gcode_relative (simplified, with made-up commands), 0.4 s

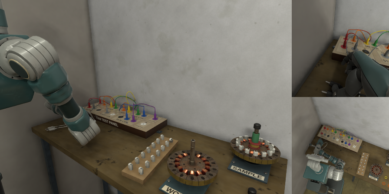R 467 235 19, 28 43 -86, 95 -27 17, 41, tips 15 9 117, 15 85 118, 7 44 74, -10 40 66, -21 39 60. Base. Camera -244 -690 439, 84 47 -28, 48 -88 -3

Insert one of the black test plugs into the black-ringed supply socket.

G91 G1 X-17.2 Y4.4 Z-5.5 A0.4 B-0.2 C0.0 S41.1
